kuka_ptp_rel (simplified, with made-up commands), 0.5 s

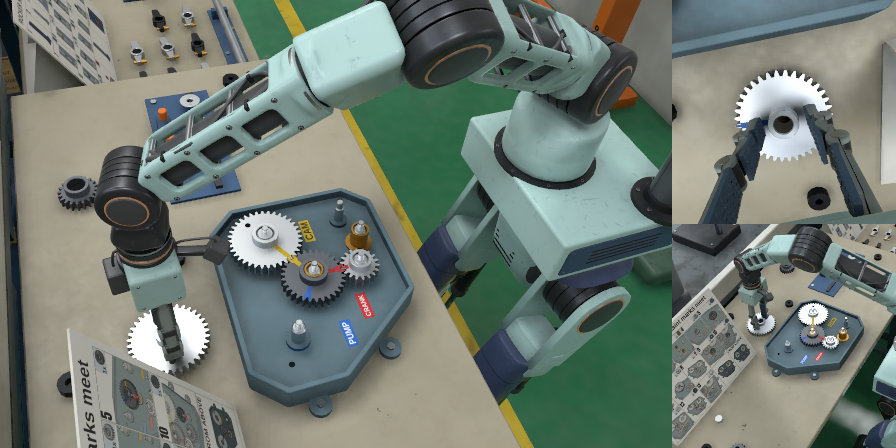R joints -23 55 -30 82 31 52 -20, 609 40 39, -1 0 -100, -7 100 0, 49. Torso joints 405. Base. Camera 605 551 828, -27 -60 -75, -94 34 7

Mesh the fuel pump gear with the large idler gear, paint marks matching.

PTP_REL {A1 -0.06, A2 -0.01, A3 0.00, A4 0.00, A5 -0.01, A6 -0.01, A7 0.06}
GRIP(20.3)
